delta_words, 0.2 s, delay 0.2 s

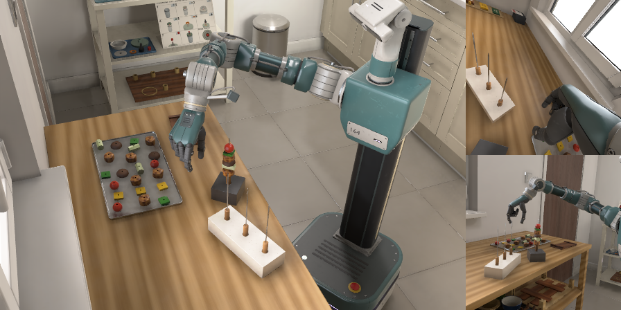R -83 868 1040, 10 99 -3, -45 2 -89, 27, tips 15 18 124, 15 76 125, 6 44 74, -10 40 66, -21 39 60. Base. Camera 1820, 1 63 78, 100 -2 0

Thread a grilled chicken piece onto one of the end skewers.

R left 77 down 63 away 23 tipnear 4 cw 12 tipright 6 open 1t500500500i500501500m500500499r500500500l500500500 B500500500
